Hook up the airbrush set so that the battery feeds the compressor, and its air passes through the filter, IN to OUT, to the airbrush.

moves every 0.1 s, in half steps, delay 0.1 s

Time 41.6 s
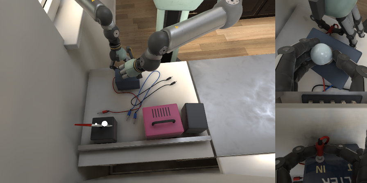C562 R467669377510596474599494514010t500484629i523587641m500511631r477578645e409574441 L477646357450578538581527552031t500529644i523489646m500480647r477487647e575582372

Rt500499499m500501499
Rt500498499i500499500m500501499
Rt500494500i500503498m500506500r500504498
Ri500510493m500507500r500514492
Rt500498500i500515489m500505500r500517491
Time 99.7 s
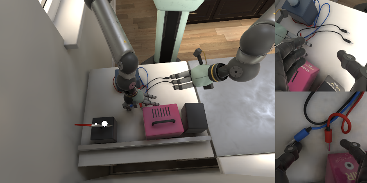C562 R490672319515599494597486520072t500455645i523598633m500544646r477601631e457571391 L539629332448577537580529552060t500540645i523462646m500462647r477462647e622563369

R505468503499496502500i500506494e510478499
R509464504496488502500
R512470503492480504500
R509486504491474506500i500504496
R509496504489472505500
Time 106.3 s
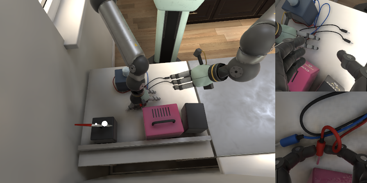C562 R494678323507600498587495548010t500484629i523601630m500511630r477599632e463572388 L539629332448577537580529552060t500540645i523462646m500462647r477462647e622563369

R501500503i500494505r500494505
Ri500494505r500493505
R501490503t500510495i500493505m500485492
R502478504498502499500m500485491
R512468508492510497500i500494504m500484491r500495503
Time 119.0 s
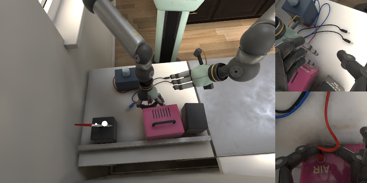C562 R505670317511596473598495519001t500489629i523578645m500507632r477583643e456572391 L539629332448577537580529552060t500540645i523462646m500462647r477462647e622563369

hold
Rt500515489i500502499m500476481r500507496
Rt500505495i500512494m500491491
Rt500491499i500516491m500510498r500513491
Rt500486501i500518489m500517499r500516487
Rt500484502i500514490m500518500r500513490
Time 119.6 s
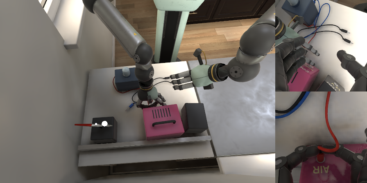C562 R505670317511596474598494519004t500487629i523587640m500509630r477589640e456573391 L539629332448577537580529552060t500540645i523462646m500462647r477462647e622563369

Rt500490502i500510492m500511501r500508493
Rt500496500m500504500r500506494
Rr500504496
Rt500500499
hold
R499488504
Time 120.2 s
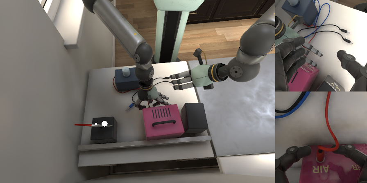C562 R505670317511596473598495520033t500474629i523601630m500524630r477599632e456572391 L539629332448577537580529552060t500540645i523462646m500462647r477462647e621563369

R499470509
R489454517500506500500
R473444525502514501500
R451452537502524501500
R431472550503536499500
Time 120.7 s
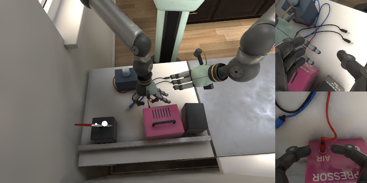C562 R503661320509596473599495515033t500474629i523601630m500524630r477599632e452568394 L539629332448577537580529552060t500540645i523462646m500462647r477462647e622563369

R418492551504546501500e448496535
R415498544504556501500e458498530
R426500528504564498500e477502516
R443500505504568498500
R458500487503572499500
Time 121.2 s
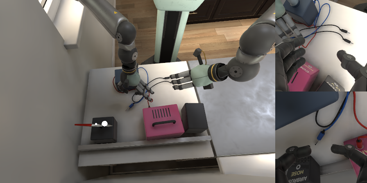C562 R481658331498597475595494468033t500474629i523601630m500524630r477599632e438566403 L539629332448577537580529552060t500540645i523462646m500462647r477462647e621563369

R468500476503574499500e544492470
R477504473503574499500e559480465
R490510472501572498500e563494463
R511526476499568497500e571510459
R534544482499562497500e575530456
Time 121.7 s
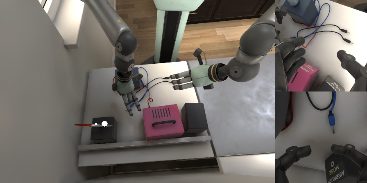C562 R473660325485598485552495415033t500474629i523601630m500524630r477599632e449564396 L539629332448577537580529552060t500540645i523462646m500462647r477462647e621563369

R545546487499550497500e565540464
R541540493499534497500
R527524499499520497500
R512508501
hold
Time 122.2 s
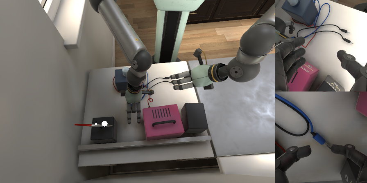C562 R482671321483598493513495401033t500474629i523601630m500524630r477599632e463572388 L539629332448577537580529552060t500540645i523462646m500462647r477462647e622563369

hold
hold
R498500503
R498504503500498500500
R495508504500496500500
R495510504500496500500
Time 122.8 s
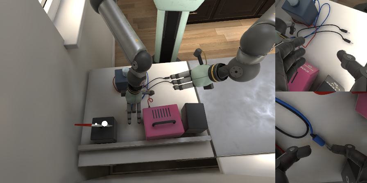C562 R482671321484598492514495401033t500474629i523601630m500524630r477599632e463572388 L539629332448577537580529552060t500540645i523462646m500462647r477462647e622563369

R495510504500496500500
R495508504500496500500
R495508504500496500500
R498508503
R498510503500498500500
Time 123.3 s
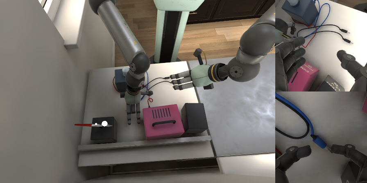C562 R480674322484598492518495402033t500474629i523601630m500524630r477599632e462574388 L539629332448577537580529552060t500540645i523462646m500462647r477462647e622563369

R498508503
R498508503
R499508502
R501508503
R501506503
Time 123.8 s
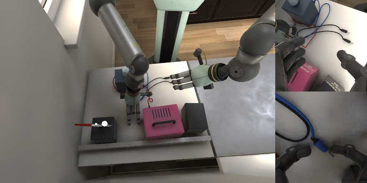C562 R480677322484598492518495402033t500474629i523601630m500524630r477599632e462576388 L539629332448577537580529552060t500540645i523462646m500462647r477462647e622563369

R501506503
R501506503t500501500
R501498503
R500496500t500500501
R500498500
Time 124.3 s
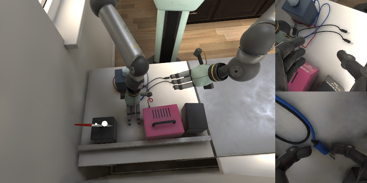C562 R480678322484598492518495402032t500475628i523601630m500524630r477599632e462576388 L539629332448577537580529552060t500540645i523462646m500462647r477462647e621563369

hold
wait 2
Rt500501500m500498500
Rt500504500m500495500
hold
Rt500504500m500496500
